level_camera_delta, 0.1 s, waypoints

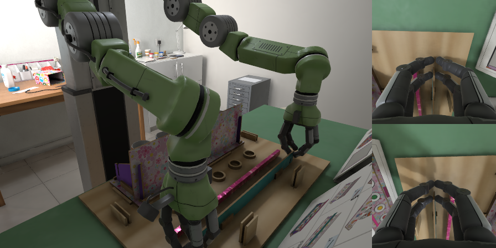R 2 371 321, 0 100 0, -72 0 70, 0, tips 19 -5 147, 18 8 147, -18 8 148, -18 -10 147. L 325 372 651, 0 100 0, 71 0 -70, 2, tips 18 10 145, 18 -7 145, -18 -9 146, -18 9 145. Base. Camera 1257, 0 40 92, 100 1 0

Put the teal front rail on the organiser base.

R500485501500500500501t500504498i500495498m500494497r500505498 L500485500500500500498t500495498i500506497m500508496r500492496 B500500500
